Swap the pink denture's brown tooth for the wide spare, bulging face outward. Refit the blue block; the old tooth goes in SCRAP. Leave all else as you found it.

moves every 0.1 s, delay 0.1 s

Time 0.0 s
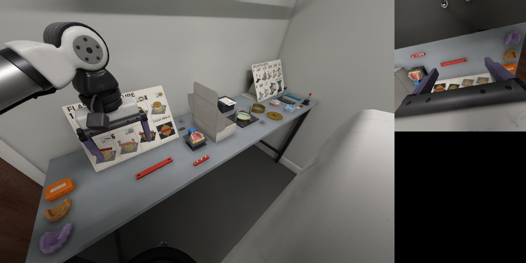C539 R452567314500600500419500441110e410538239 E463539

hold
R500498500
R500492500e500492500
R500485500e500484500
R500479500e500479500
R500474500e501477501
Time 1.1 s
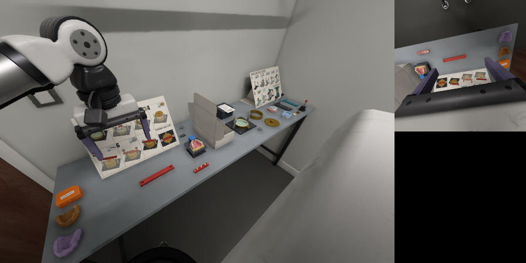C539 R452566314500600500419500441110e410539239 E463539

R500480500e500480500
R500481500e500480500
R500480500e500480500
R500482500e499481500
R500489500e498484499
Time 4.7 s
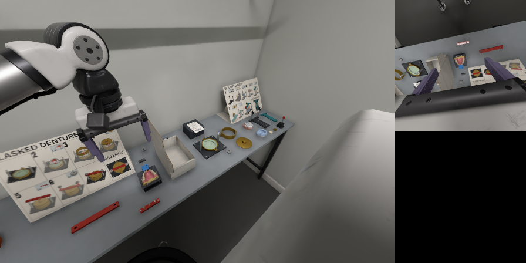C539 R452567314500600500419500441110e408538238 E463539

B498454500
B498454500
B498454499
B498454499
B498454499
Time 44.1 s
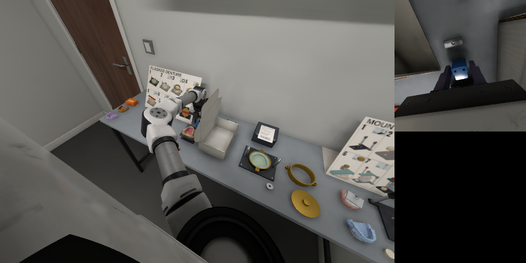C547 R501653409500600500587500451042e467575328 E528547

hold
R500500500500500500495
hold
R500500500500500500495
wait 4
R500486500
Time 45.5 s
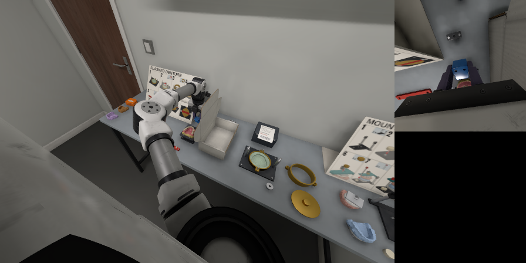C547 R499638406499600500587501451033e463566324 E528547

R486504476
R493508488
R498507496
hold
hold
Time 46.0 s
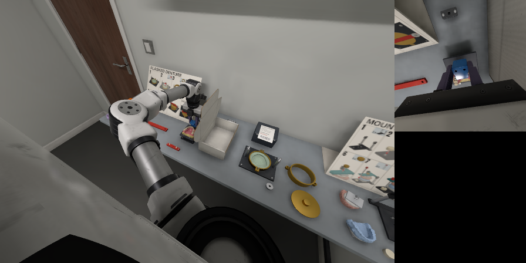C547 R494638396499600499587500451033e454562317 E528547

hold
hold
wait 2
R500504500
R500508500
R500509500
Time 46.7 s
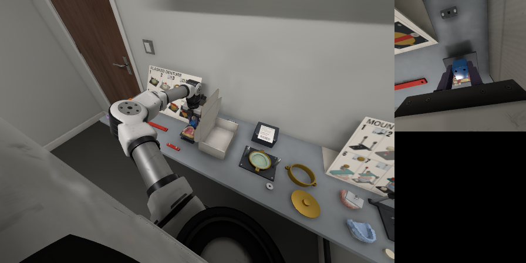C547 R494639396499600499587500451033e454563318 E528547

R500508500
R500506500
R500504500
hold
hold
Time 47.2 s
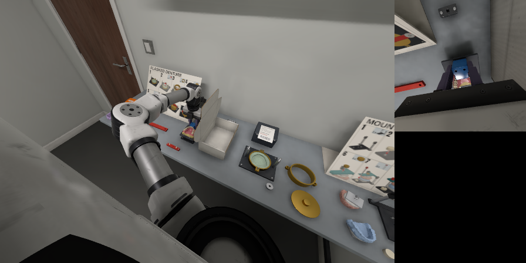C547 R494643396499600499587500451033e454565318 E528547

R500501500500500500523
hold
hold
hold
hold
hold
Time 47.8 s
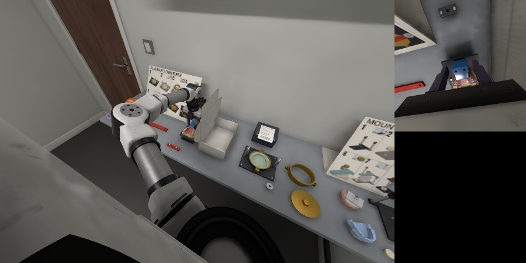C547 R494643396499600499587500451056e454565318 E528547

R500498500
R500489500
R500478500
R497466499
R493459498
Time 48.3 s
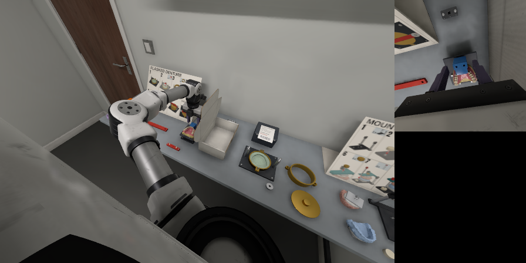C547 R494637396499600500587500451056e454562317 E528547

R486457495
R480461492
R481470493
R486479496
R493490498
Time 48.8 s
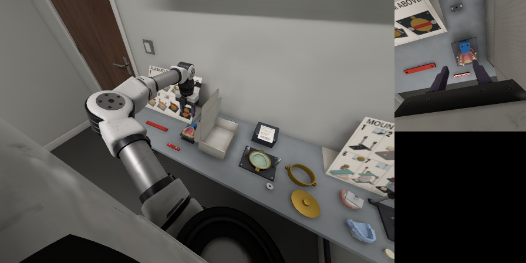C547 R486617393499600500587500451056e450552311 E528547

R498497499500499500500
hold
hold
hold
hold
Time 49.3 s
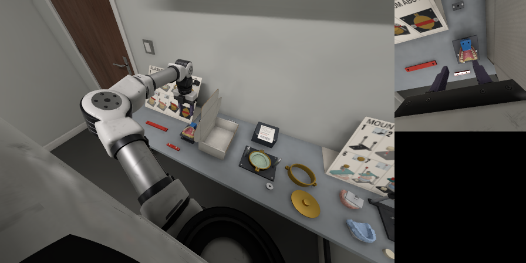C547 R485615392499600500588500452056e449551310 E528547

hold
hold
hold
hold
hold
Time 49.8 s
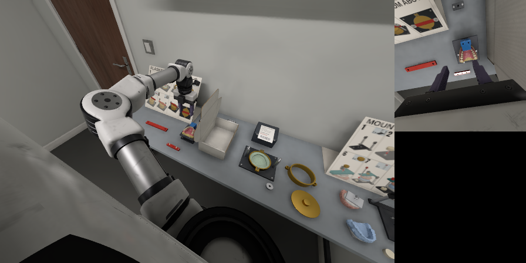C547 R485615392499600500588500452056e449551310 E528547

done
